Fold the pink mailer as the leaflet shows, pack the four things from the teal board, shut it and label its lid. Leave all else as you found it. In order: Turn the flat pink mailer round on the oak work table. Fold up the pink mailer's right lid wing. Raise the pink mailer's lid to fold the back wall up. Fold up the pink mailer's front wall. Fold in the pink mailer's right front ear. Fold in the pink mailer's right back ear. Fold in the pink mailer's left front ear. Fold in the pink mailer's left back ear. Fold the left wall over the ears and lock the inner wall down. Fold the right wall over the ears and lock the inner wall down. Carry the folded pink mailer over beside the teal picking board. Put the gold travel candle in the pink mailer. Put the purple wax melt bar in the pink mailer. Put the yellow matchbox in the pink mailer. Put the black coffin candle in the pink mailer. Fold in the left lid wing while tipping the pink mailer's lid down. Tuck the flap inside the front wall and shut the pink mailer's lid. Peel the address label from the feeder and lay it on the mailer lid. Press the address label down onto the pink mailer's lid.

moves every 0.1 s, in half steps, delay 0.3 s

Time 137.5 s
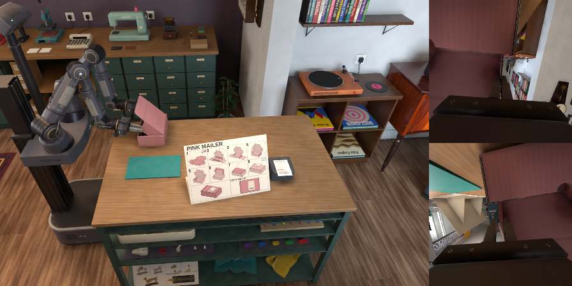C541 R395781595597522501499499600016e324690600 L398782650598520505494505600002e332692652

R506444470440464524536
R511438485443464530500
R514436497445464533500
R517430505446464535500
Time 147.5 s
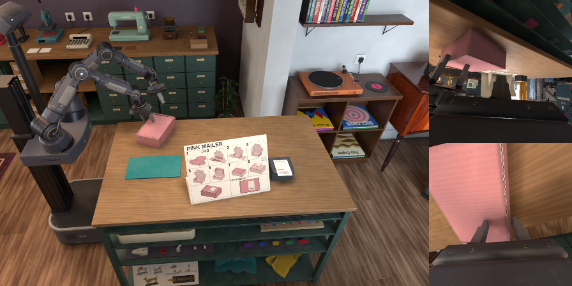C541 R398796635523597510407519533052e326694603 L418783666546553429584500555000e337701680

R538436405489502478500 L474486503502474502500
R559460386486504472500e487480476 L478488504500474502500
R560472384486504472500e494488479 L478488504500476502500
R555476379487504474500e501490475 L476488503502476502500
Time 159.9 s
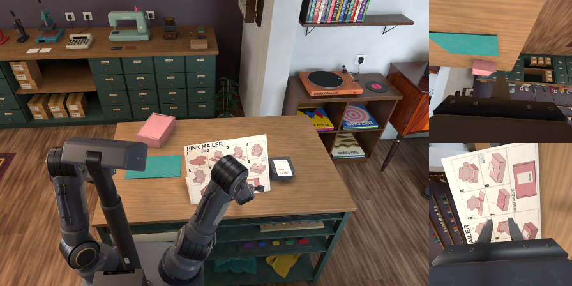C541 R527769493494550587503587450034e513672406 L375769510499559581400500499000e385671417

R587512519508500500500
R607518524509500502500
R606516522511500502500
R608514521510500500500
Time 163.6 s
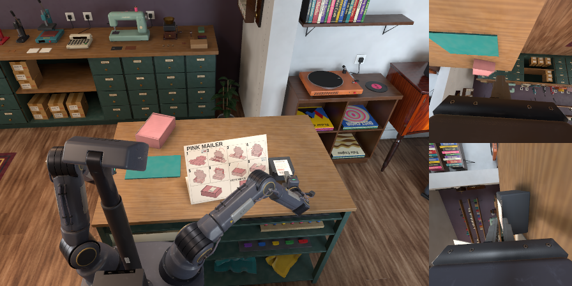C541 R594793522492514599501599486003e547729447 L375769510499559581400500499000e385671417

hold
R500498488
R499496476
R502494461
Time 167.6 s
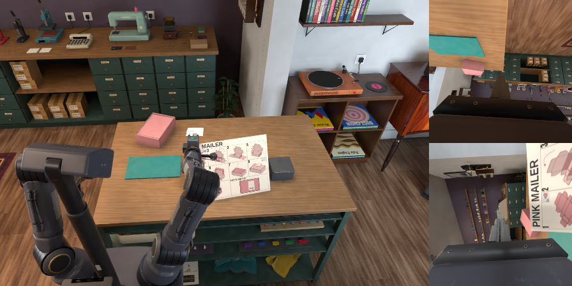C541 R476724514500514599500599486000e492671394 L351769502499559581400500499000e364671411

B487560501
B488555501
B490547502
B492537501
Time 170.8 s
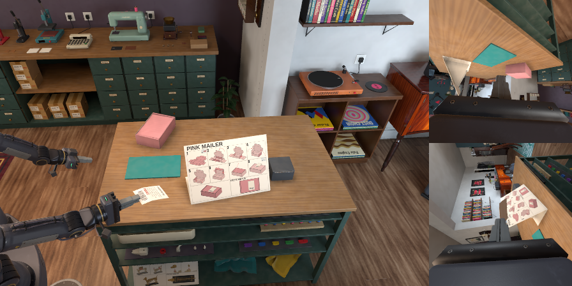C541 R432724422581514557489599492000e343671343 L351769518566559547442500581000e281671455

B504551427
B503548431
B502544437
B502542441
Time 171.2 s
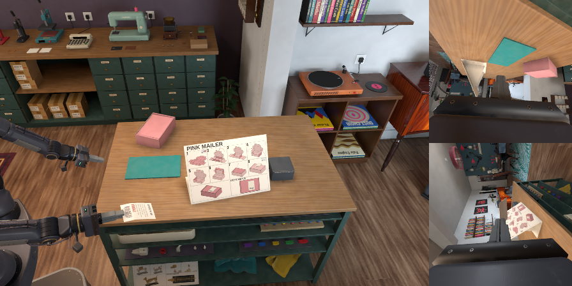C541 R422724405592514536487599495000e316671349 L366769518575559530463500593000e283671473

B502538446
B502534451
B501530458
B501525465
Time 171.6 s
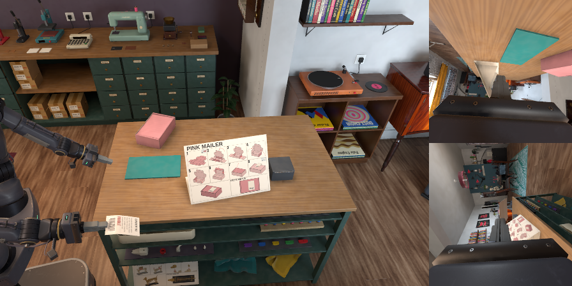C541 R411724394597514518486599497000e296671358 L377769515579559516481500598000e287671486

B501521470
B500516477
B500511484
B500506491
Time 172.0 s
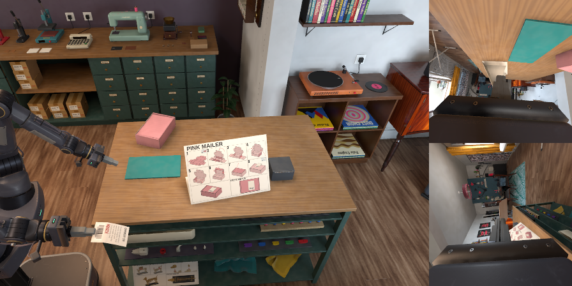C541 R403724388599514506486599499000e283671367 L384769512580559506493500600000e291671495

hold
hold
hold
hold
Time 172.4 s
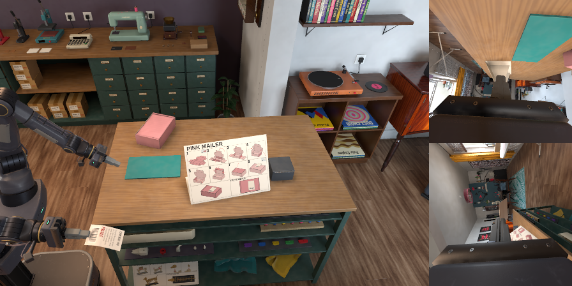C541 R400724386599514502486599500000e279671371 L386769511581559502497500600000e293671498

hold
B500501500
B501505500
B502512500
B502521500
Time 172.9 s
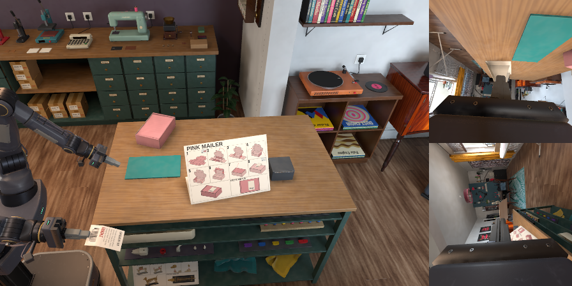C541 R400724386599514502486599500000e279671371 L386769511581559502497500600000e293671498

B503528500
B504535500
B505541500
B505547500
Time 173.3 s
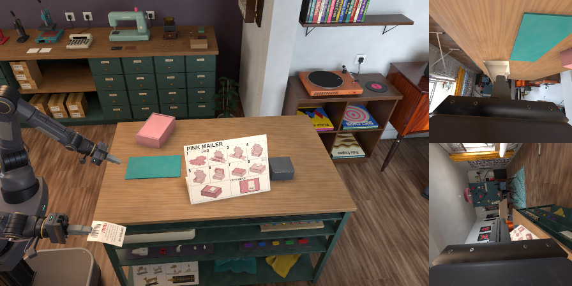C541 R400724392599514502486599500000e279671376 L386769517581559503497500600000e294671503

B506552500
B507558500
B507562500
B507565501
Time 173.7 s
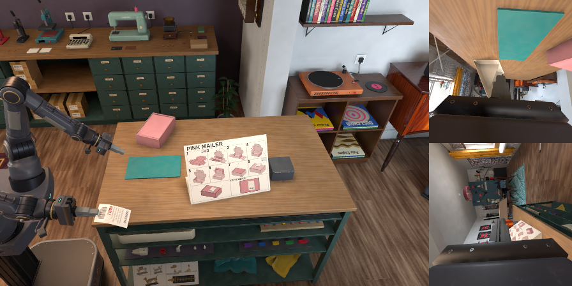C541 R401724410599514502486599500000e279671393 L387769535581559503497500600000e294671521

B508568501
B509571500
B509571500
B508573500
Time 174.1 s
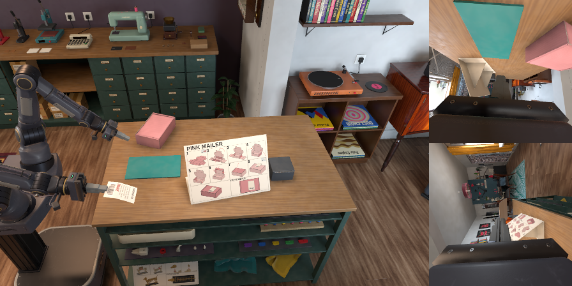C541 R401724438599514502486599500000e280671419 L387769563581559503497500600000e295671547

B508572500
B508571500
B508570500
B508567500
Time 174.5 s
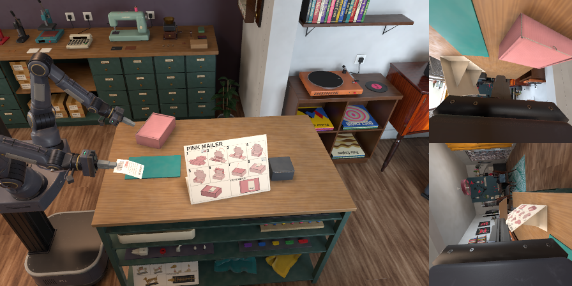C541 R403724469599514502486599500000e281671450 L388769594581559503497500600000e296671578

B508563501
B507558501
B506553500
B505548500
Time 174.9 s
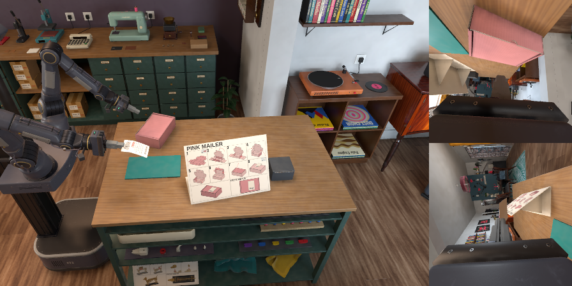C541 R403724499599514502486599499000e282671481 L389769624581559503497500600000e296671608

B505544500
B504537500
B503529500
B503522500
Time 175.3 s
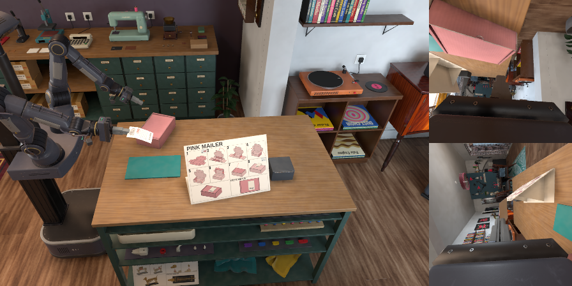C541 R404724522599514502486599500000e283671504 L389769647581559503497500600000e297671632

B502515500
B501508500
hold
hold
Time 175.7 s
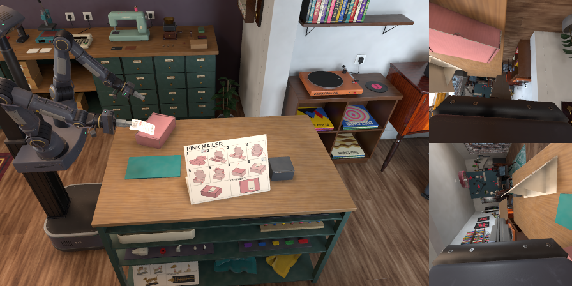C541 R404724534599514502486599499000e283671518 L390769659581559503497500600000e297671646

hold
hold
hold
R522528538500504500500
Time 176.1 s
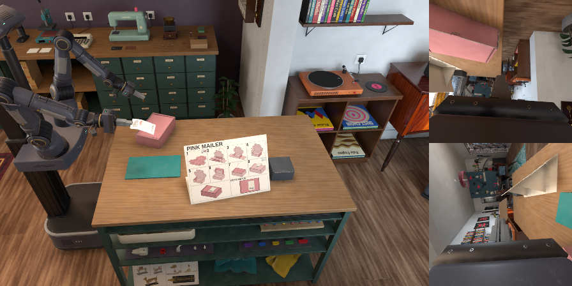C541 R404724535599514502486599500000e283671520 L390769660581559503497500600000e297671648

R546558575500510500500
R553574593500512502500
R543570593500512502500
R532570600500510500500
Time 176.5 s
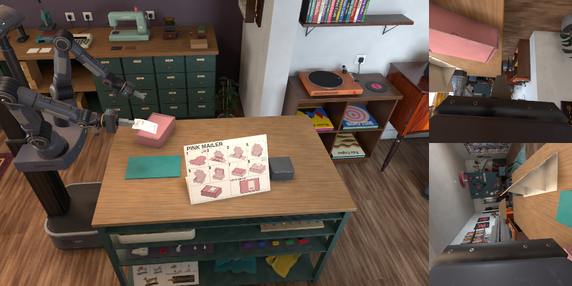C541 R408728540599514500486599500000e287671521 L389769660581559503497500600000e297671647

R523568604500510500500
R511566606500510502500
R500562604500510502500 L502500498500500502500
R490554594498508500500 L519500482500506512500
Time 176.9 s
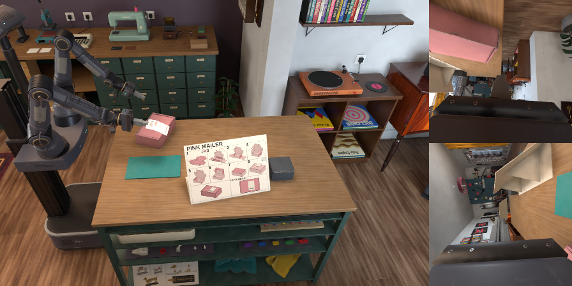C541 R417744561599515492485599501000e314676533 L390769660581559503497500600000e297671647

R486544582500508500500 L538502464498510523500
R484538573500506500500 L545502460500512529500
R478540572500506500500 L547502458502512528500
R473540571500506502500e523536563 L544498456500512529500
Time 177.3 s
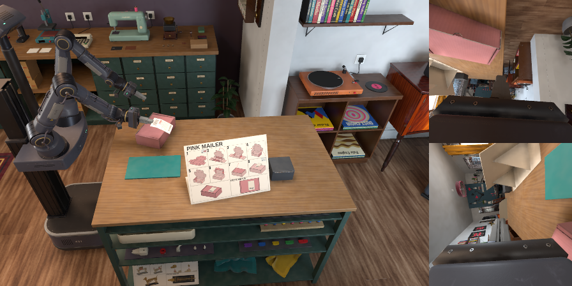C541 R417757582598516485484599502000e329684553 L393769657577564500499500600000e298671649

R468542574500506502500e519540565 L544500446498514531500
R457546582500508500500e511546577 L546502434499516537500
R444552595500508500500 L549504419500518543500e587552487
R438554596500508500500 L546504413498518543500e595560465
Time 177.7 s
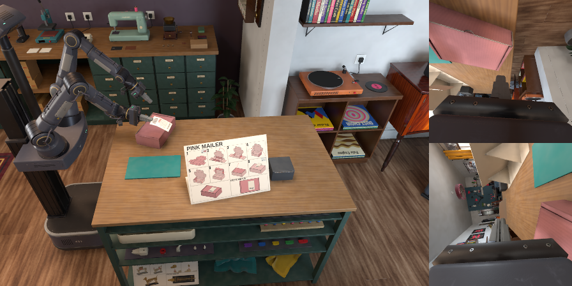C541 R413766597597517480484599503000e335691568 L403770649561579495508501600000e305675662

R443548583502508502500 L539502411498518541500
R465528548 L532502416500516539500
R487508515 L529502419501516535500
L517500444501510524500
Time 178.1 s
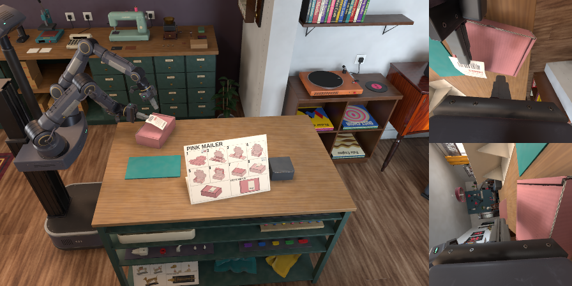C541 R401777618595517475483599504000e336702586 L414771632533594488520506598000e322686661

L505498476500504510500
R498496500
hold
hold
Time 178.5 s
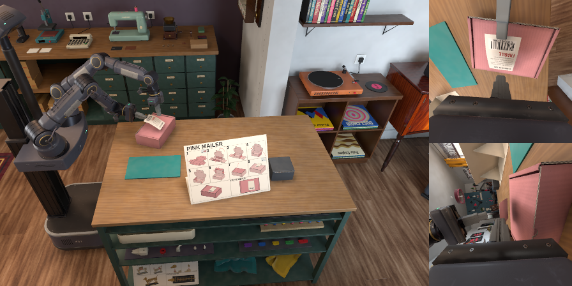C541 R399780621595518473483598505000e335706592 L419772618510599486527510596000e338702650

hold
hold
R499498496 L500498498
hold
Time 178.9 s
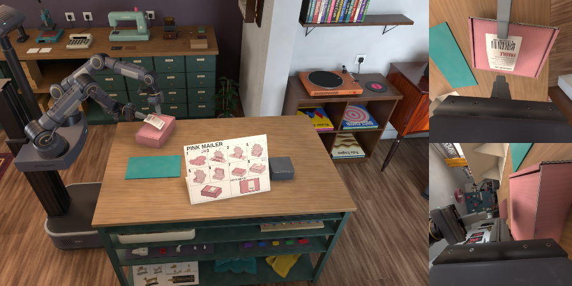C541 R399780622595518473483598505000e335706592 L419772618510599486527511596000e339702649

hold
hold
R493516497497504495500 L495522495
R491534494496508489500 L492546489
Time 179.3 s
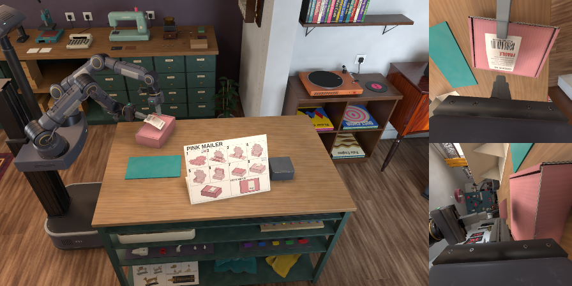C541 R399780621595518473483598505000e335706592 L419772618510599486527511596000e339703649

R489544496 L490556490
R490540500 L492554489
R492532502501500504500 L492558491
R496520501504500509500 L495556497
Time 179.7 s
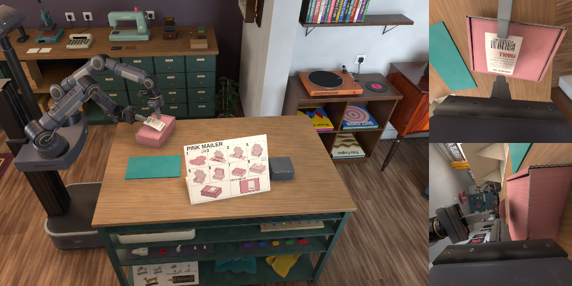C541 R398785621594513470488599503000e335710596 L418778617510599486527511596000e339703649

R498510498 L498546498
L500534498
L498526498
R498498498500500500513 L498518500
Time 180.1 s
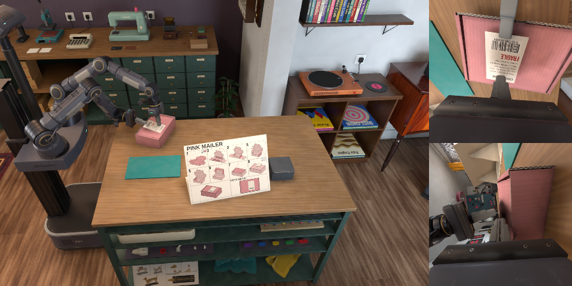C541 R397791621594517470484599505000e336715598 L417790616510599486527511596000e341706649

hold
hold
hold
R492498500
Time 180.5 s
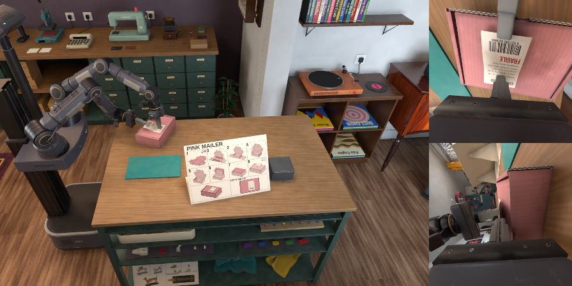C541 R397791621594517470484599505000e337714598 L418794615511598486527511596000e342708649

R465492497500494502500
R439482490501488504500
R444472462500476508500
R462466434500466512500e500420416 L496508501
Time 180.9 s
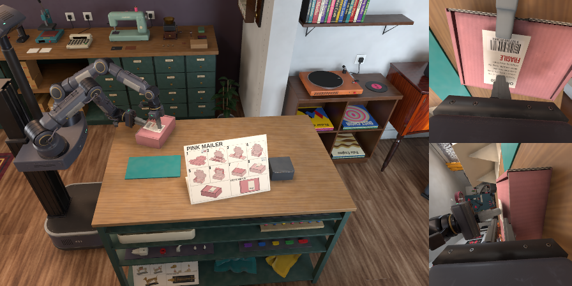C541 R395791621594517470484599505013e337714598 L418794615510598486527511596000e343709648

R471462416501462514500e501416392 L492494502
R471462414501462514500 L482480504
R469462416501462514500 L461480510
R468464421501464514500 L448494515
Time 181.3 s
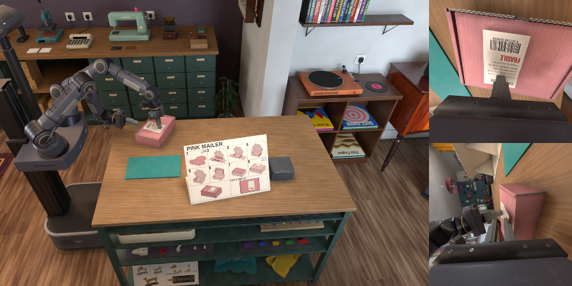C541 R385785612597524490476597501013e334702589 L418794615511598486527511596000e343709648

R478478449500476508500 L462514512
R490494482 L485524505
L498520502
R500500502500502500500
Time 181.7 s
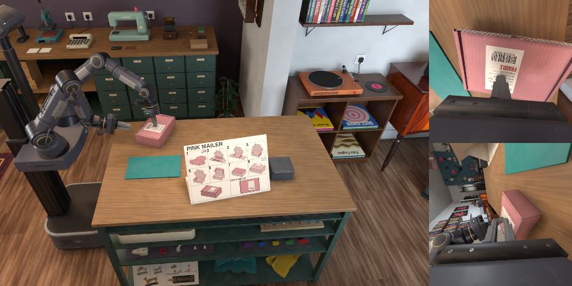C541 R379777595593533516467594494013e330685563 L410793618510598486527510596000e338702651

L495494503
R498498500 L485478505
L460480512
L440496516
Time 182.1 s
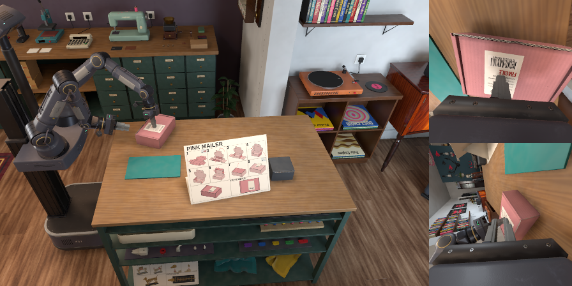C541 R378777594592534517467594494013e329684559 L409795618510598486527511596000e338702652

L456516513
L483526505
L498524500
L498514500
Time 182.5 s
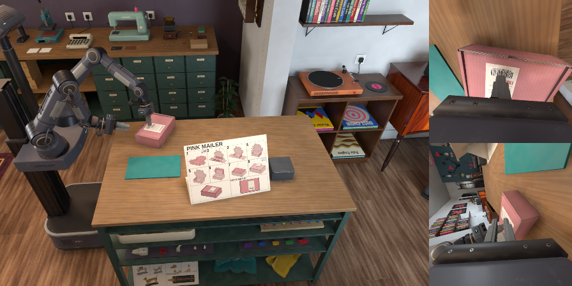C541 R378777594593534517467594494013e328683559 L401793621511598486527511596000e333696655

hold
hold
R504486487500500500540 L502470512
R507472474500500500540 L507428525500500500540
R504466469500500500540 L516408548500500498540
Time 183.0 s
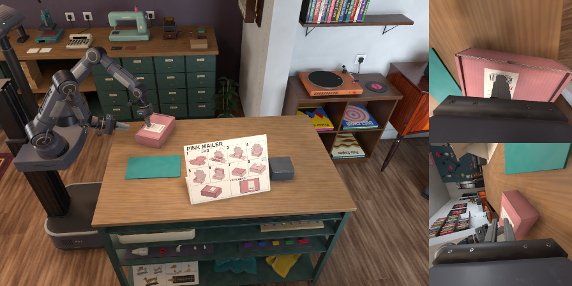C541 R378777594593534517467594494013e328683559 L400795621511598486527511596000e333696655

R504466471500500500540 L522418571500500500540
R507466472500500500540 L529428584500500500540
R508468470500500500534 L531432585500500500540
R506466468 L529432586500500500540
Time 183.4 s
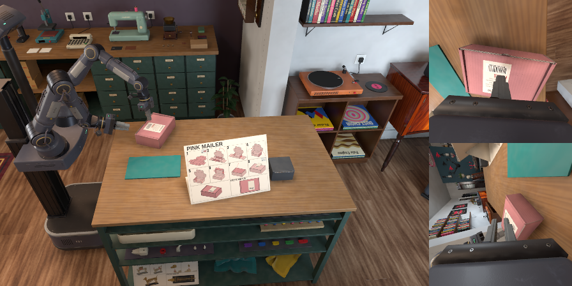C541 R380773590592534517466594494021e324680552 L402783627511598486527510596000e329692659

R506470470 L526436580500500500540
R503480483 L514460550500500500531
hold
hold
